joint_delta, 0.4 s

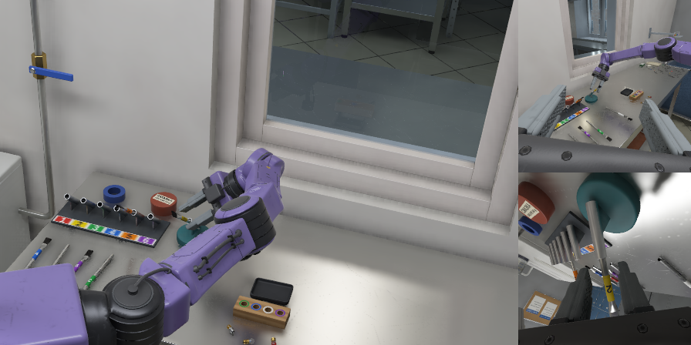R joints 97 58 52 44 138 94 6, 590 -466 89, 25 71 -66, -85 -17 -50, 35. L joints 138 56 44 119 46 -39 68, 467 37 342, 13 -99 -7, -98 -12 -18, 94. Torso joints 749. Camera -910 -83 1243, 78 -28 -55, -30 -95 6

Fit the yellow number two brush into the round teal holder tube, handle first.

R722622434734311396709515 L500501500500500500500500
